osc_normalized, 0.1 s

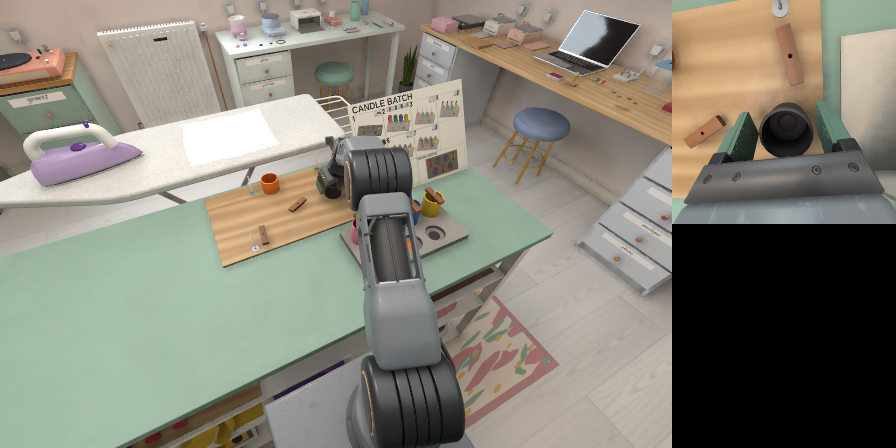R 691 -185 48, 46 3 -89, 6 -100 0, 72. Base. Head -26 48. Camera 11 132 687, 60 -29 -74, -44 -90 0

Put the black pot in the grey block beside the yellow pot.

[0.000, 0.000, 0.000, 0.000, 0.000, 0.000, -0.52, 0.000, 0.000, 0.000, 0.000, 0.000]
